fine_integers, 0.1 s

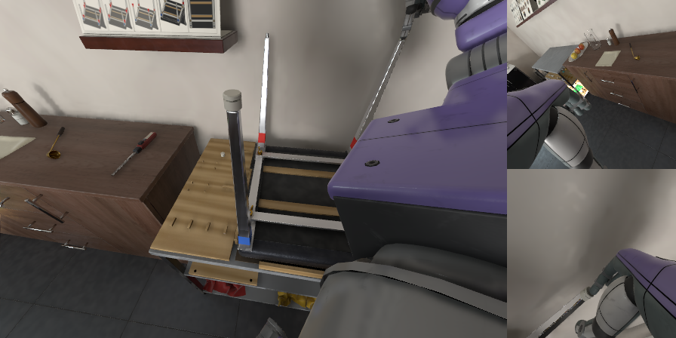R 212 -775 476, -16 -17 -97, 7 -98 16, 26, tips 15 20 124, 15 77 126, 6 43 74, -10 41 66. L 435 408 591, -1 0 -100, -100 0 1, 96, tips 15 12 123, 21 -106 124, 4 -106 125, -13 -107 122. Base. Head -50 45. Camera 151 -62 533, 45 -54 -71, -77 -64 0
21235,-77480,47600,29665,890,-2410,2569,1543,1951,12419,1459,7715,12588,616,4324,7408,-996,4052,6570,43503,40751,59114,22181,-22192,-53,9600,1503,1198,12309,2109,-10565,12424,400,-10619,12530,-1254,-10690,12154,0,0,0,-8717,7869

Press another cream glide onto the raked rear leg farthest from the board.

21703,-77356,48508,29891,869,-2468,2028,1539,2162,12419,1517,7202,12550,614,4326,7419,-994,4051,6580,43461,40745,59148,22184,-22195,-47,9600,1503,1198,12309,2109,-10565,12424,400,-10618,12530,-1254,-10690,12154,0,15,2,-8714,7867
